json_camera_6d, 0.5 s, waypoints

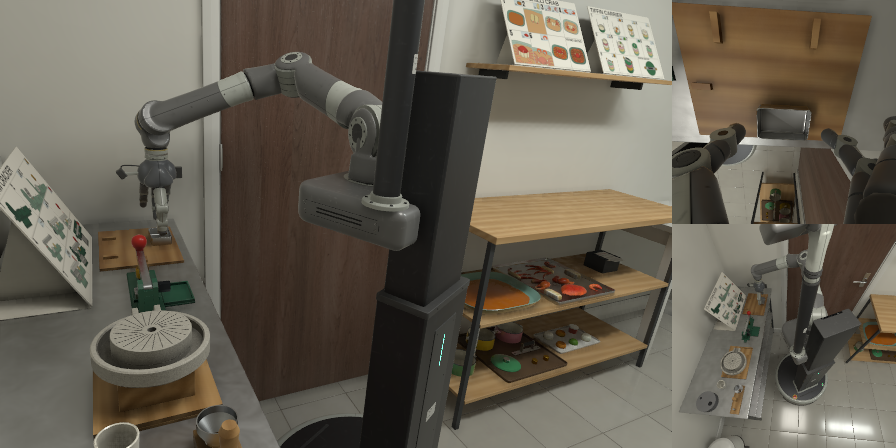R -501 -12 1335, -8 94 32, -44 -32 84, 103, tips 0 -65 176, 30 124 157, 0 62 178, -30 125 157. Base. Camera 529, 8 -94 -32
{"arm": {"position": [-0.501, -0.012, 1.335], "rotation": [-0.895, 0.073, -0.440, -0.439, -0.322, 0.839], "gripper": 0.103, "thumb": [0.000, -0.065, 0.176], "index": [0.030, 0.124, 0.157], "middle": [0.000, 0.062, 0.178], "ring": [-0.030, 0.125, 0.157]}, "base": [0.000, 0.000, 0.000]}

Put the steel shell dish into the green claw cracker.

{"arm": {"position": [-0.502, 0.018, 1.346], "rotation": [-0.899, 0.071, -0.433, -0.431, -0.323, 0.843], "gripper": 0.090, "thumb": [0.000, -0.060, 0.176], "index": [0.030, 0.124, 0.157], "middle": [0.000, 0.053, 0.178], "ring": [-0.030, 0.125, 0.157]}, "base": [0.000, 0.000, 0.000]}
